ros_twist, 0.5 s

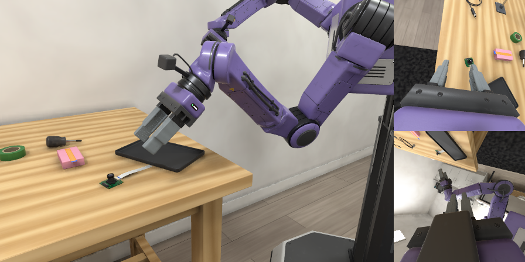R 484 96 227, -19 87 -46, -66 -46 -60, 13. L 491 530 111, 54 48 -69, 72 -69 10, 50. Camera 221 990 309, 32 -89 -33, -94 -34 0

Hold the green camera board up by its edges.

right_twist: {linear: {x: 0.017, y: 0.098, z: -0.041}, angular: {x: -0.05, y: -0.46, z: 0.11}}
right_gripper: {position: 0.013}
left_twist: {linear: {x: 0.130, y: 0.030, z: -0.084}, angular: {x: -0.19, y: 0.28, z: 0.53}}
left_gripper: {position: 0.050}
